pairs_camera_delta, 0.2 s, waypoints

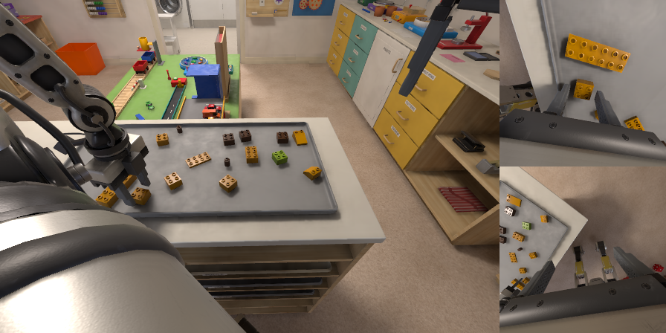R 228 -67 222, 0 70 72, 76 46 -45, 110. L -254 55 494, 0 70 71, 25 -69 68, 47. Base. Head 40 46. Camera 430, 0 -70 -72

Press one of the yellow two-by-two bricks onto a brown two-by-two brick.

R: position x=+0 y=+0 z=+0 | L: position x=+0 y=+8 z=+9 rotation rx=+0.5 ry=+0.3 rz=+0.4 | base forward=+0 left=+0 turn_left=+0.0 | head pan=-0.1 tilt=+0.0
